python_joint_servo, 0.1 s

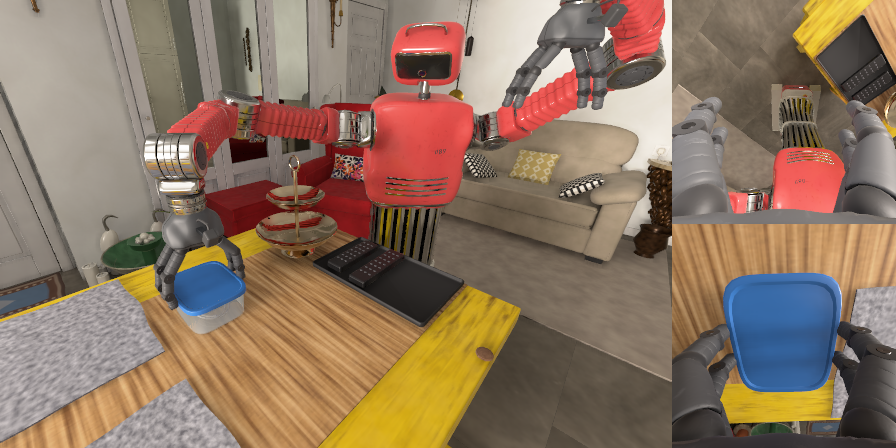R joints 122 57 -121 64 -73 82 -130, 607 -528 65, 1 1 -100, 68 -73 0, 110, tips 19 -63 147, 18 62 147, -18 62 147, -18 -63 146. L joints 137 27 -83 84 -58 115 -25, 477 126 383, 1 0 -100, 0 -100 0, 126, tips 18 74 147, 18 -74 147, -18 -74 147, -18 74 147. Torso joints 266. Camera 1082 -298 410, -90 3 -43, 3 100 1
right.servo_j([2.124, 0.990, -2.107, 1.123, -1.280, 1.435, -2.261])
right.gripper.move(0.110)
right.move_thumb(0.019, -0.063, 0.147)
right.move_index(0.018, 0.062, 0.147)
right.move_middle(-0.018, 0.062, 0.147)
right.move_ring(-0.018, -0.063, 0.146)
left.servo_j([2.398, 0.478, -1.454, 1.461, -1.017, 2.000, -0.430])
left.gripper.move(0.126)
left.move_thumb(0.018, 0.074, 0.147)
left.move_index(0.018, -0.074, 0.147)
left.move_middle(-0.018, -0.074, 0.147)
left.move_ring(-0.018, 0.074, 0.147)
torso.move(0.266)

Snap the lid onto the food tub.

right.servo_j([2.116, 0.989, -2.108, 1.122, -1.280, 1.434, -2.262])
right.gripper.move(0.095)
right.move_thumb(0.019, -0.034, 0.149)
right.move_index(0.018, 0.015, 0.144)
right.move_middle(-0.018, 0.015, 0.144)
right.move_ring(-0.018, -0.014, 0.144)
left.servo_j([2.400, 0.473, -1.454, 1.453, -1.018, 2.003, -0.433])
torso.move(0.265)
